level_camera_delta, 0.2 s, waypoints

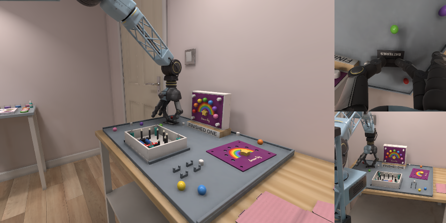R 20 232 869, -1 100 1, -77 -1 64, 23, tips 0 -24 176, 30 113 167, 0 23 178, -30 112 167. Camera 280, 0 22 98, 100 1 0

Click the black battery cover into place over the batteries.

R497479489500502500485t500503499i500502498m500494498r500499501
